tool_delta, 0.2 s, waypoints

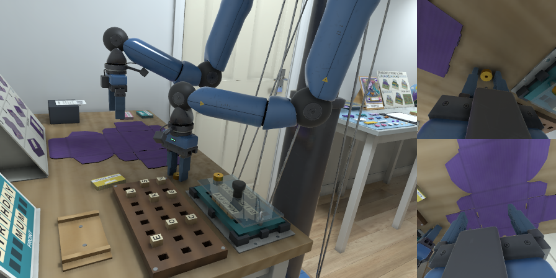R -281 257 936, 0 100 0, -47 0 88, 94. L -54 374 751, 0 100 0, 75 0 -66, 37. Base. Camera 369, 3 33 94, 100 -9 0

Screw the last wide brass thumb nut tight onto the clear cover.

R500500500 L500500499500500500463
